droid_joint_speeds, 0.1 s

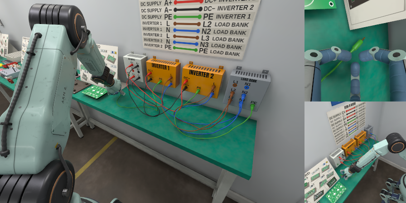R joints -36 36 96 -80 13 146, 541 373 34, 56 24 -79, 70 -64 30, 16, tips 0 -16 133, 14 8 132, -14 8 132. Torso joints 189. Camera -2 -275 519, 66 47 -58, 55 -84 -6

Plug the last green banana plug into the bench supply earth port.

[-0.03, 0.15, -0.16, -0.26, 0.13, 0.30, 0.89, 0.000, 0.000, 0.000, 0.000, 0.000, 0.000, 0.000, 0.000, 0.000, 0.000]
